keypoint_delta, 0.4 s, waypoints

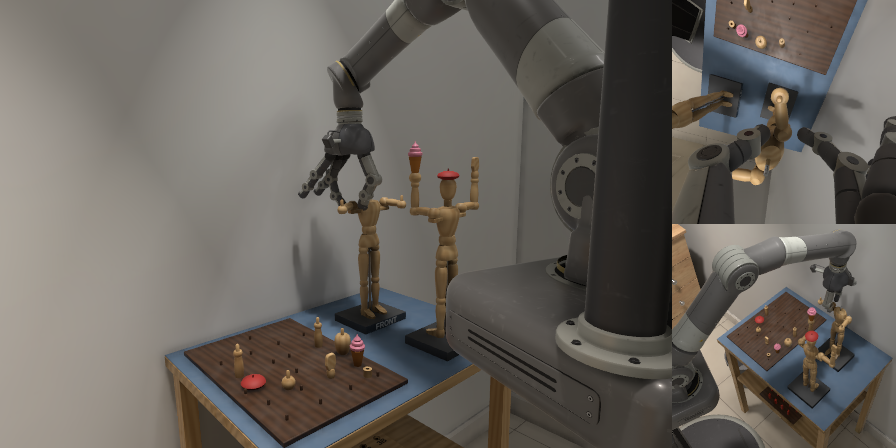R 33 143 1063, 0 100 0, -81 0 59, 36, tips 0 -31 176, 30 125 157, 0 29 179, -30 124 157. Camera 454, -1 19 98, 100 3 0

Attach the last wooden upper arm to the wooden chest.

R500504499490499507511499492t500506500i500500500m500493500r500499501
